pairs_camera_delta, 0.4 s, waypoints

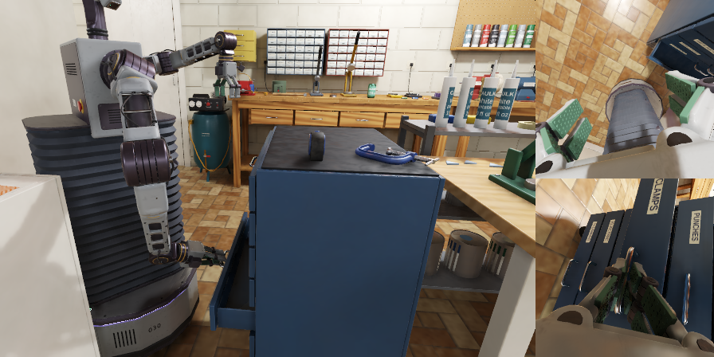R -183 299 1137, 74 26 61, 54 -78 -32, 10. L -185 -368 1361, -2 94 33, 64 27 -72, 112. Camera 1091, 2 -94 -33

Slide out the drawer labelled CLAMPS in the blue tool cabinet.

R: position x=-102 y=-4 z=+9 rotation rx=-0.2 ry=-0.1 rz=+1.3 grip=-9 | L: position x=+0 y=+0 z=+0 rotation rx=+0.0 ry=+0.0 rz=-0.1
